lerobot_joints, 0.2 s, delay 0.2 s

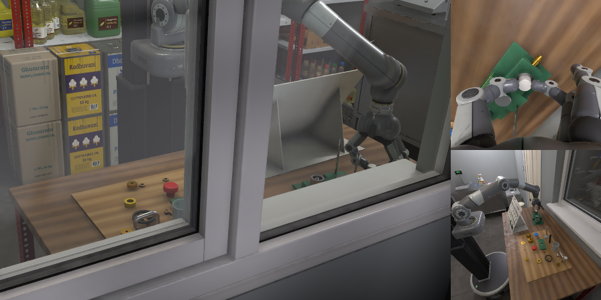R joints -17 66 8 52 -27 72 -23, 754 261 883, 2 2 -100, 89 45 2, 20, tips 0 -25 158, 30 95 176, 0 19 160, -30 108 170. Torso joints 802. Base. Camera 1800 -945 1641, -75 51 -43, 54 84 6
{"j1.pos": -17.0, "j2.pos": 66.3, "j3.pos": 7.6, "j4.pos": 51.8, "j5.pos": -27.1, "j6.pos": 71.7, "j7.pos": -22.9, "grip.pos": 13, "thumb_x.pos": 0.0, "thumb_y.pos": -24.6, "thumb_z.pos": 157.6, "index_x.pos": 30.3, "index_y.pos": 95.5, "index_z.pos": 176.2, "middle_x.pos": 0.0, "middle_y.pos": 18.7, "middle_z.pos": 160.1, "ring_x.pos": -30.3, "ring_y.pos": 107.8, "ring_z.pos": 170.4, "t1.pos": 802.2, "forward.pos": 0.0, "left.pos": 0.0, "turn_left.pos": 0.0}

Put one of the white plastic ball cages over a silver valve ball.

{"j1.pos": -17.0, "j2.pos": 66.1, "j3.pos": 7.6, "j4.pos": 51.9, "j5.pos": -27.1, "j6.pos": 71.9, "j7.pos": -23.0, "grip.pos": 15, "thumb_x.pos": 0.0, "thumb_y.pos": -26.7, "thumb_z.pos": 157.5, "index_x.pos": 30.3, "index_y.pos": 96.1, "index_z.pos": 176.3, "middle_x.pos": 0.0, "middle_y.pos": 21.1, "middle_z.pos": 160.2, "ring_x.pos": -30.3, "ring_y.pos": 108.0, "ring_z.pos": 170.1, "t1.pos": 802.2, "forward.pos": 0.0, "left.pos": 0.0, "turn_left.pos": 0.0}
